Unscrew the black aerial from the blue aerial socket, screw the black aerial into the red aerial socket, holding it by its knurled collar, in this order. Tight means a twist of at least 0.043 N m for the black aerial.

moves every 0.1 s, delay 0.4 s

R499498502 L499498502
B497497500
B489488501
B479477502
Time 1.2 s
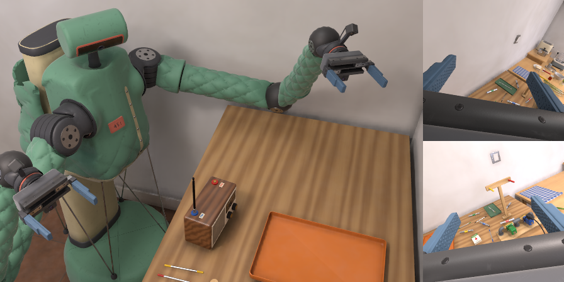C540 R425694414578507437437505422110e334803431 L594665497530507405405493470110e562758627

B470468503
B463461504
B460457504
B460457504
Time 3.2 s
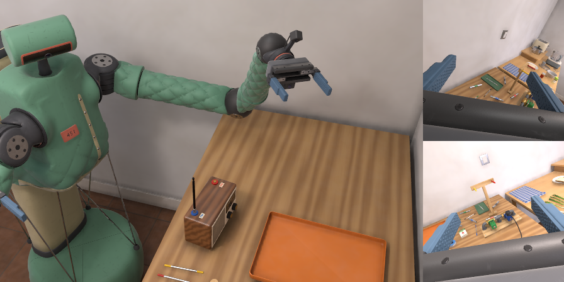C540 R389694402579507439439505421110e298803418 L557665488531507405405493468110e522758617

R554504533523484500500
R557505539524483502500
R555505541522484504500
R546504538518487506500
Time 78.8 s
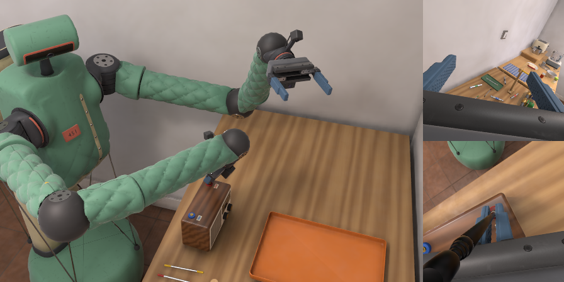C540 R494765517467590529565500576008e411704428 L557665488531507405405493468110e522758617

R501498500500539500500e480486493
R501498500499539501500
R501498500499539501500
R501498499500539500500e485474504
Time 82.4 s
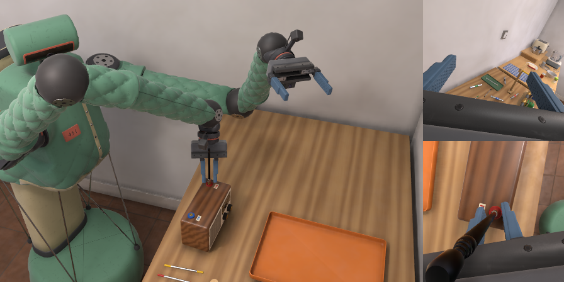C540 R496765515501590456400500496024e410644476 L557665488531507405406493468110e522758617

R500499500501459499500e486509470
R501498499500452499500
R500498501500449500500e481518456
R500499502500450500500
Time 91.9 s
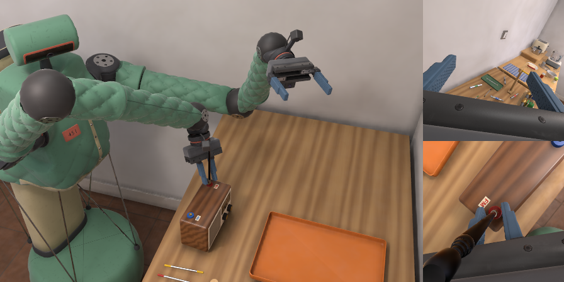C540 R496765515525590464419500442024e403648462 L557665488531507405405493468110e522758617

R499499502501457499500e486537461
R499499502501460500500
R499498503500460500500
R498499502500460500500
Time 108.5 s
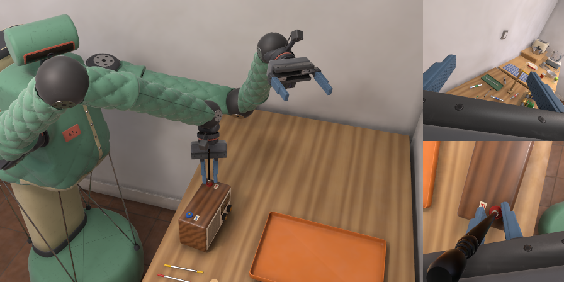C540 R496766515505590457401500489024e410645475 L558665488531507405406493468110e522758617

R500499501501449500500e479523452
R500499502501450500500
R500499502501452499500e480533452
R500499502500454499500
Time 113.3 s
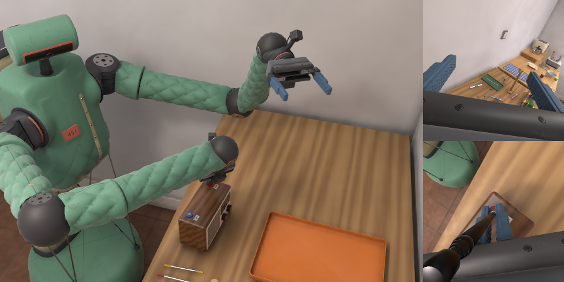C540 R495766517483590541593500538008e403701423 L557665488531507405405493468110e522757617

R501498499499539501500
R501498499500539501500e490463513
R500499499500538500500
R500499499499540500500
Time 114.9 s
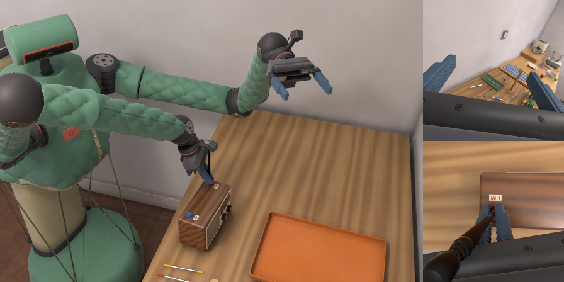C540 R497766516542590488474500404008e391645455 L558665488531507405406493468110e522758617

R498498499500538499500
R498498499500538499500
R498498499500537500500
R498498500500531500500e520503521
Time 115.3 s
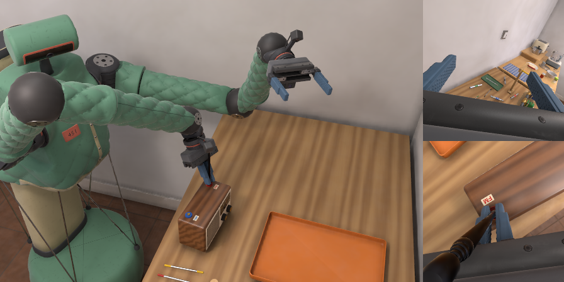C540 R496766515529590468427500432008e400647460 L557665488531507405406493468110e522758617

R498498500500523499500
R498498500500513499500
R499498500
hold
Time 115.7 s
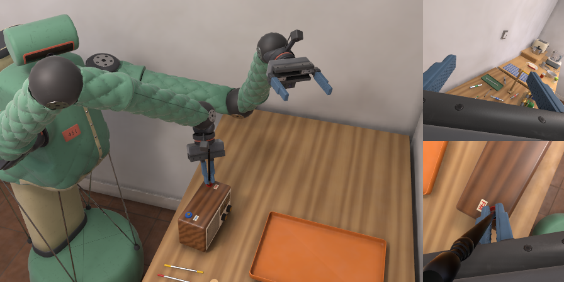C540 R496766514508590457402499479008e407644473 L557665488531507405406493468110e522758617

hold
R499498500500500500516
hold
hold
hold
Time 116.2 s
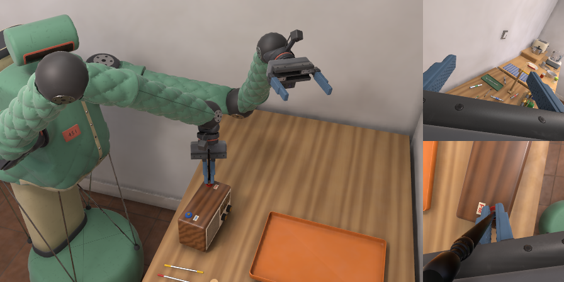C540 R495766514502590456400500495008e410643477 L557665488531507405405493468110e522758617

R499499500500498499500
R499499500500489499500
R499499500500477500500
R500499499500464500500
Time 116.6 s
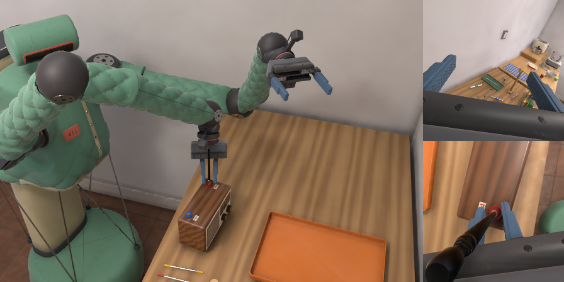C540 R496766515502590456400500495024e410643477 L557665488531507405406493468110e522758617

R500499500500455500500e485511465
R501498500501449500500
R500498501501449500500e480520454
R500499502500450500500
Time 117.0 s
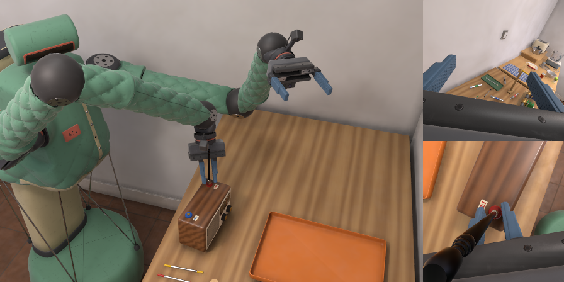C540 R496766515511590458403500474024e408643474 L557665488531507405405493468110e522758617

R500499503500450499500e480531451
R500499502501453499500
R499498501501455500500e484538455
R499499502501458500500
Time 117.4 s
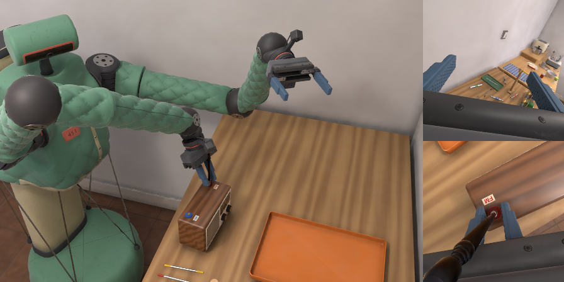C540 R497766515536590476445500416024e398648458 L557665488531507405406493468110e522758617

R499499502500460500500
R499499502500461499500
R499498502501461499500e500549469
R498499502501461500500
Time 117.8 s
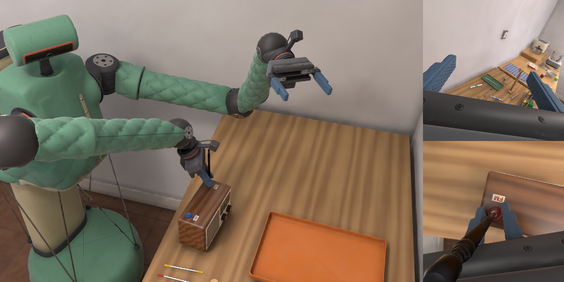C540 R497766516543590504509500400024e389659440 L557665488531507405406493468110e522758617

R498499502500460500500
R498499502500459500500
R498499502500457500500e519546489
R497499502500454500500
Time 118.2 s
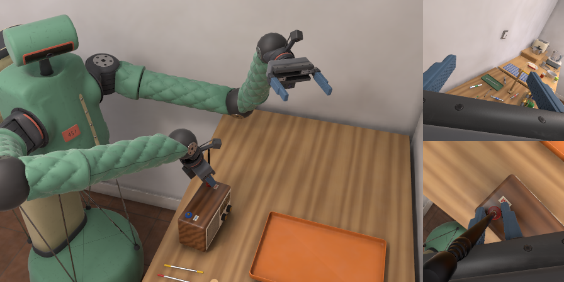C540 R496766516535590526560500420024e385676425 L557665488531507405406493468110e522758617

R497499502500450500500e530537502
R497499502500449500500
R497499502500448500500e539527514
R497499501500449500500
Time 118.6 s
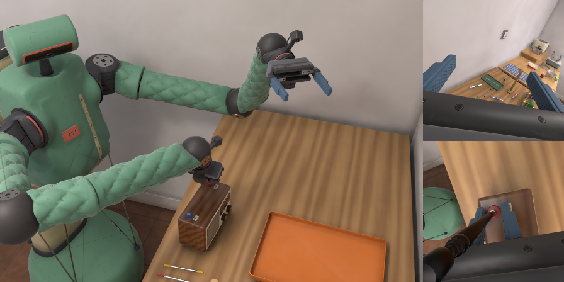C540 R496766516514590541595500468024e388694418 L557665488531507405406493468110e522758617

R497498500500449500500e540517521
R497498500500448500500e539510524
R498499500500449500500
R498499499499449500500e535508525
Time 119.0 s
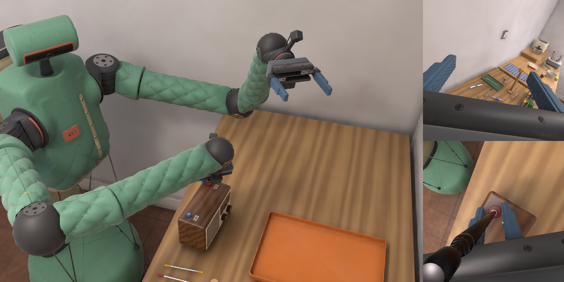C540 R495766516483590540592500539024e400706420 L557665488531507405406493468110e522758617

R498499498499451500500e530496526
R499499499499461500500e520482523
R499498500499473500500
R499498499499486499500
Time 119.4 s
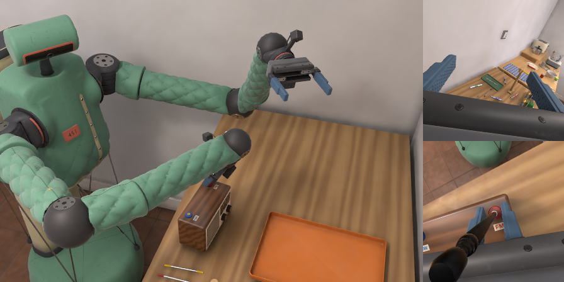C540 R494766516461590520543499590024e413709428 L557665488531507405406493468110e522758617

R499499499
R499499499500500500500
hold
R499499500500500500493
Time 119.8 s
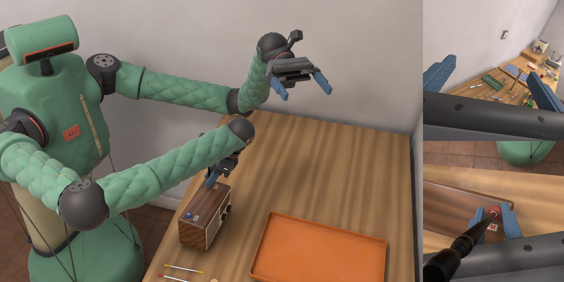C540 R494766516456590497494500600024e421704436 L557665488531507405405493468110e522758617

hold
R498498500500500500493
R499498500500500500493
R499499500500500500494
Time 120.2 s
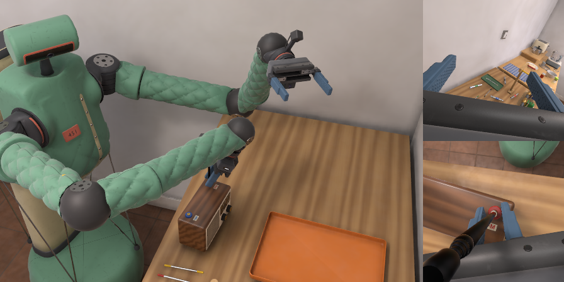C540 R494766516456590497493500600024e421705436 L557665488531507405406493468110e522758617

R499499500500500500496
hold
hold
R499499500500502499497
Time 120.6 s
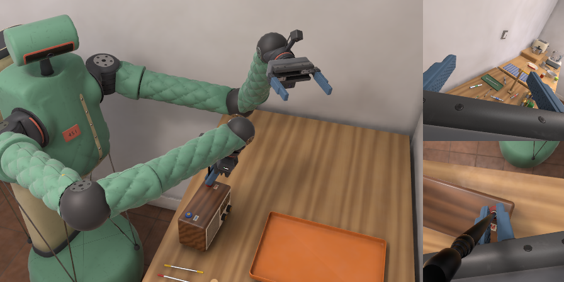C540 R494766516456590497493500600009e421705436 L557665488531507405406493468110e522758617

R499499500500509500500
R499499501500517500500e497503496
R499499501500527500500
R499499501500535500500e488502489
R499498501500538500500
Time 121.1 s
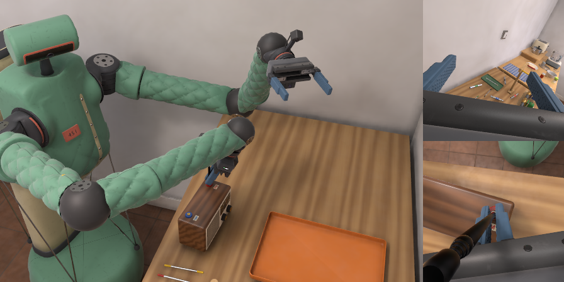C540 R494766516456590498495500600009e421705436 L557665488531507405406493468110e522758617

R499498501499539500500
R499498501499538500500e482500486
R500498501500539500500
R500498501500538500500e479496487
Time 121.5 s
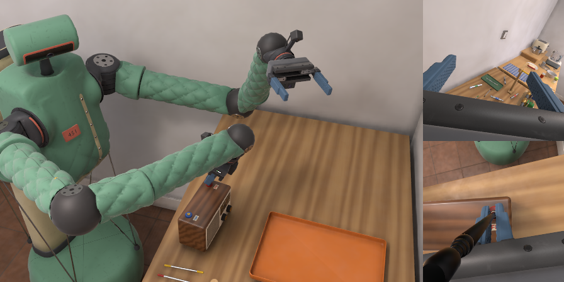C540 R494766516459590516535500594009e417704433 L557665488531507405405493468110e522758617

R500498501499539500500
R500498500499538500500
R501498500500539500500e479488492
R501498500499539500500
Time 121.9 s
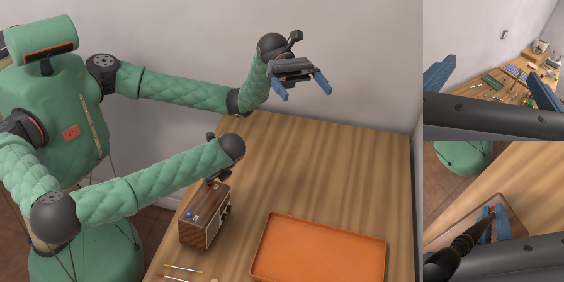C540 R495766517473590535579500561009e408703426 L557665488531507405405493468110e522757617

R501499500499539500500
R501498499500538500500e485477502
R500498499500539501500
R500498499499539501500
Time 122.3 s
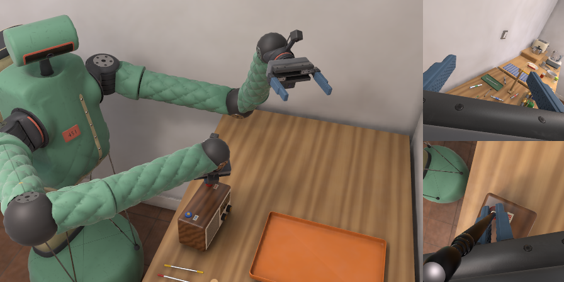C540 R495766517496590544600500510009e397698421 L557665488531507405405493468110e522758617

R500498499499538500500e494458519
R500498499499538500500
R500498498499539501500e502446537
R500498498499539501500
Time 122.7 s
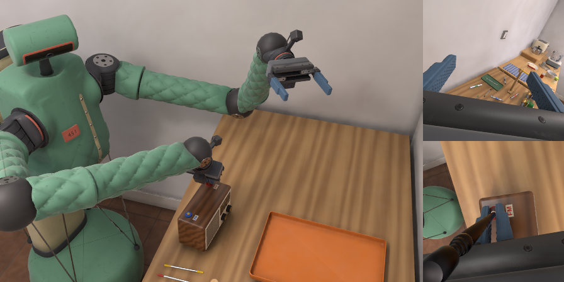C540 R496766517519590540590500456009e388687421 L557665488531507405406493468110e522758617

R499498498499538500500e510443556
R499498498500538500500
R499498498500539501500e517460556
R499499498499539501500e520484533
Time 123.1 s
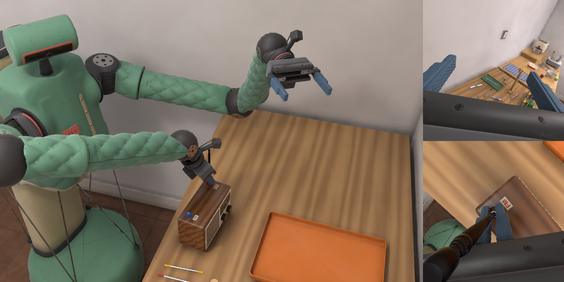C540 R497766517537590524554500416009e385665432 L557665488531507405406493468110e522758617

R498499498499539500500e523507508
R498498498500539500500e526521492
R498499498501538500500e529528487
R498499498500538500500e530524496
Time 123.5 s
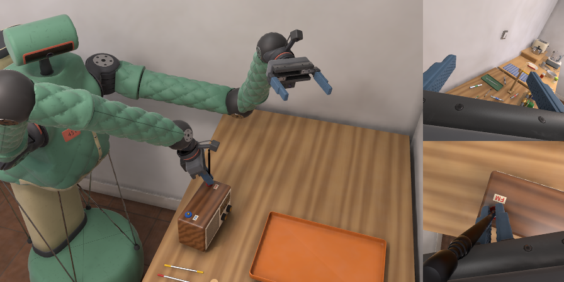C540 R497766516543590501501500400009e387643455 L557665488531507405405493468110e522758617

R497498498500539500500
R497499499500539500500
R497499499500539500500
R497499499500538500500e525498529
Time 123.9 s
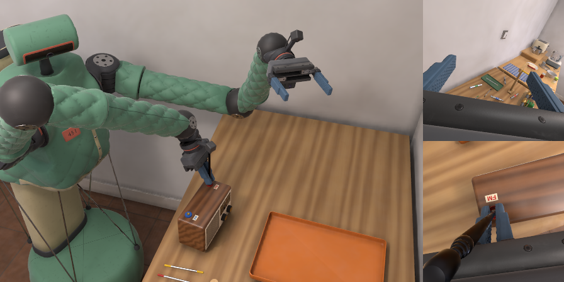C540 R497766515537590478449500414009e395646457 L557665488531507405406493468110e522758617

R497499499500537500500
R497499499500532500500
R498499499500523499500
R498499499500513499500
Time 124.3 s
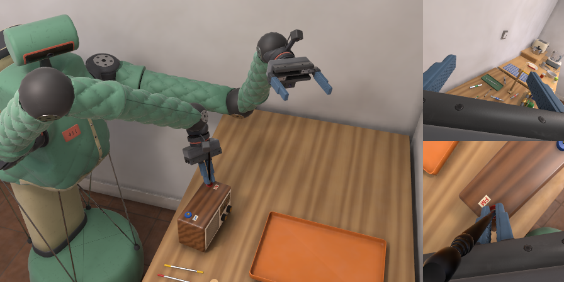C540 R496766515520590461411500454009e404647465 L557665489531507405406493468110e522758617

hold
hold
hold
hold
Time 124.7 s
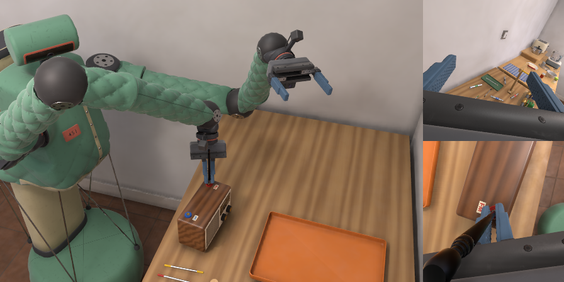C540 R495766514503590457400500493009e409645474 L557665488531507405406493468110e522758617

R499499500500501500500
R499499500500504500500
R499499500500507500500
R498499500500509500500
R498499500500509500500
R499499500500506500500
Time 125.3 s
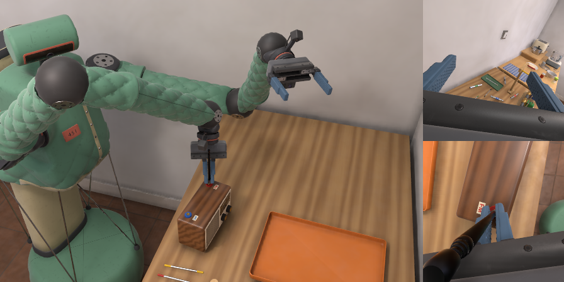C540 R495766514502590456400500496009e410645475 L557665488531507405406493468110e522758617

hold
hold
R499499499500500499537
hold
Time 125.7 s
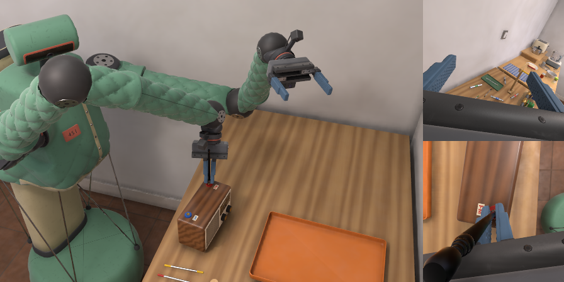C540 R495766515496590456400500508009e411645476 L557665488531507405406493468110e522758617

hold
hold
R498498500
hold
R498492500
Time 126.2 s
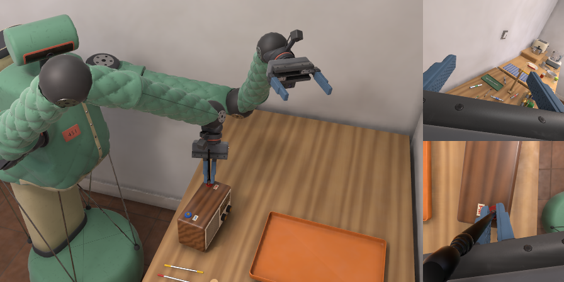C540 R495766514496590456400500509021e412645477 L557665488531507405406493468110e522758617

R499482500
R499467500
R499453500
R498445499
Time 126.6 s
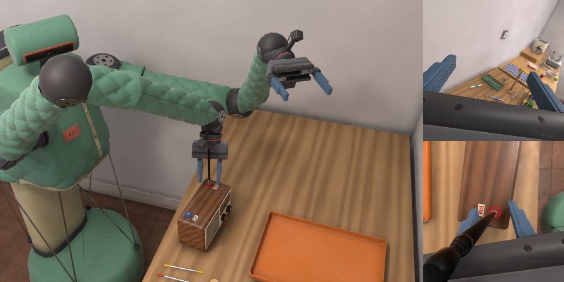C540 R495766514496590456400500509046e412645477 L557665488531507405406493468110e522758617

R498444500e484488501
R497444500e485488503
R496443502e485489503
R486450506e483489503
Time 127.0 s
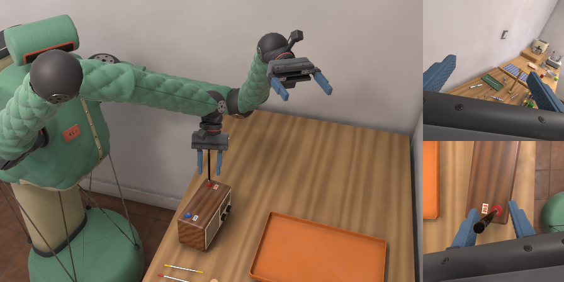C540 R495754514496590456400500509046e406641476 L557665488531507405405493468110e522758617

R472459513
R464469518
R466481517
R476490512
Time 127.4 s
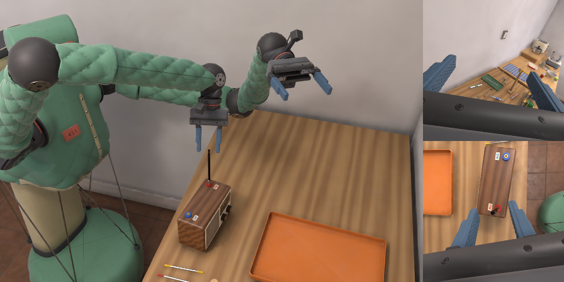C540 R495731515497590456400500509046e396634477 L557665488531507405406493468110e522758617

R488496505
hold
hold
hold
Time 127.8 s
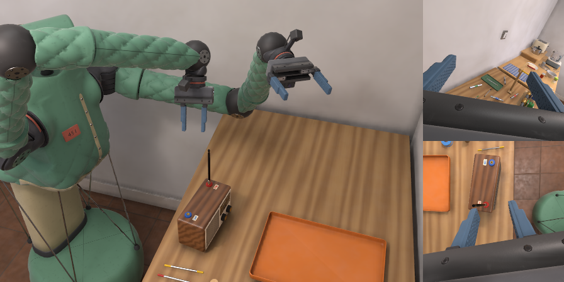C540 R483718521497590456400501509046e384627478 L557665488531507405405493468110e522758617

hold
hold
hold
hold
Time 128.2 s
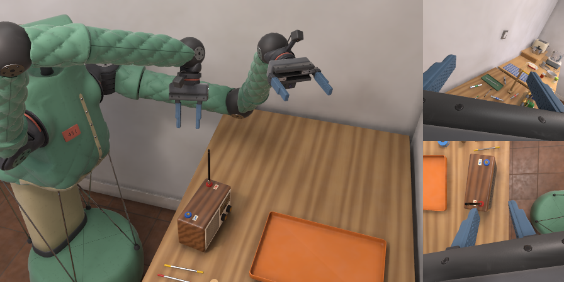C540 R480717523496590456400500509046e383626478 L558665488531507405406493468110e522758617

hold
hold
hold
hold
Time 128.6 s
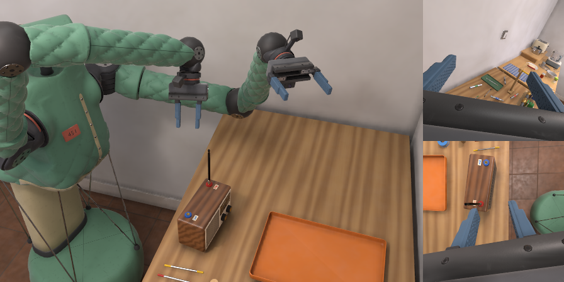C540 R480717523496590456400500509046e383626478 L557665488531507405405493468110e522758617

hold
hold
hold
hold
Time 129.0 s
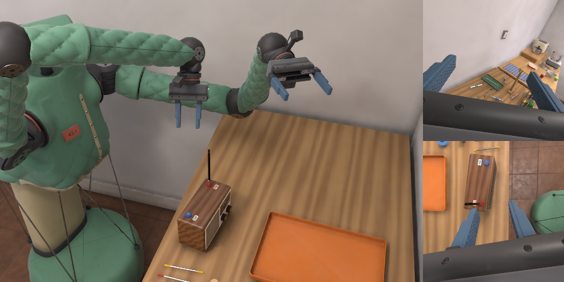C540 R480717523496590456400500509046e383626478 L557665488531507405406493468110e522758617

hold
hold
hold
hold
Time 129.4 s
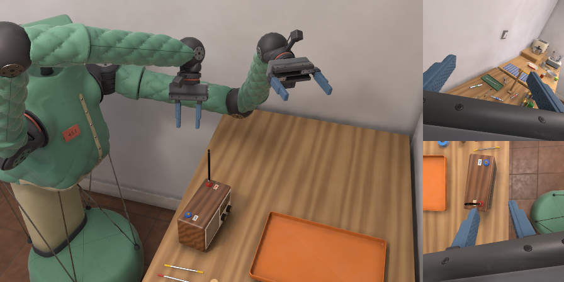C540 R480717523496590456400500509046e383626478 L557665488531507405406493468110e522758617

done
